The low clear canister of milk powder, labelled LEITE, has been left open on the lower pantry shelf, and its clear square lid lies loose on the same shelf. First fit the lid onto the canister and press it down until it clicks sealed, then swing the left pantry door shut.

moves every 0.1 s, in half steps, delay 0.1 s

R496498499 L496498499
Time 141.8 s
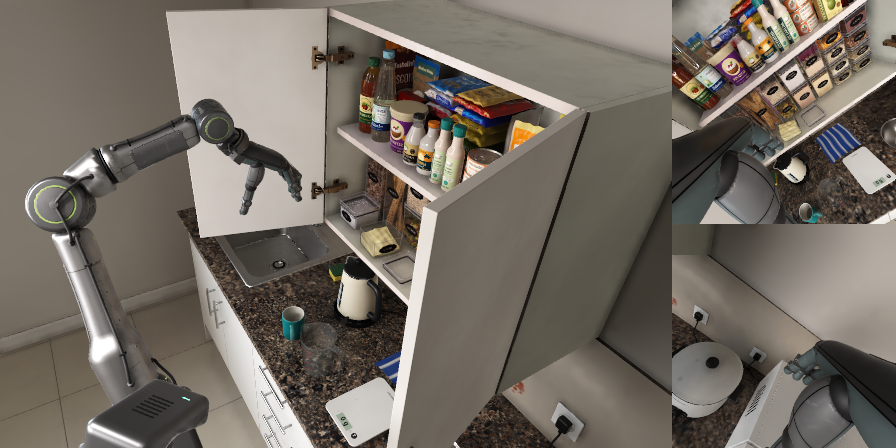C535 R638710317500600500586500551114t518487647i525624648m505625649r485625645l467623622e584723266 L464661501500600500414500449114t518513647i525376648m505376649r485375645l467377622e370634450

L496504499503504497500
L498514501504510493500
L499528504508518488500
L502540507512526483500
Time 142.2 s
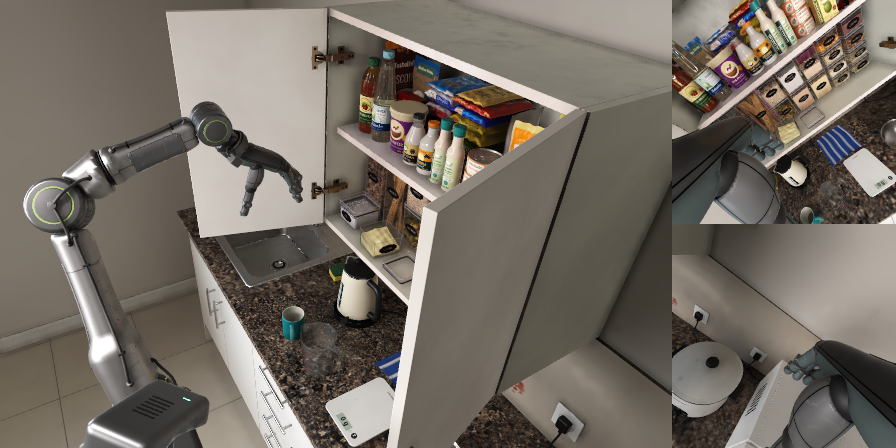C535 R638710317500600500586500551114t518487647i525624648m505625649r485625645l467623622e584723266 L465663501503600502412504453114t518513647i525376648m505376649r485375645l467377622e367638454

L510548509516532480500
L516552511518536480500
L522552511518536480500
L526550510516538482500
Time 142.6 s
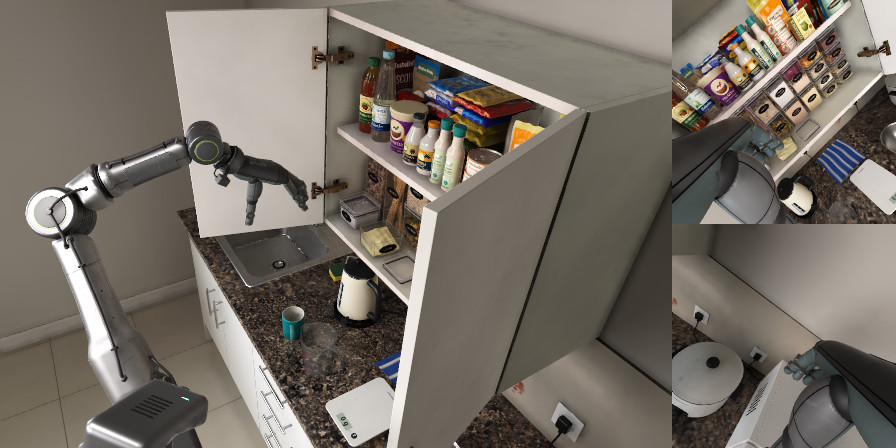C535 R638710317500600500586500551114t518487647i525624648m505625649r485625645l467623622e584723266 L468672504517598511405519474114t518513647i525376648m505375649r485375645l467377622e359655469

L529546507515534484500
L527538506512530487500
L524532505511524491500
L522530504511524491500e540598577
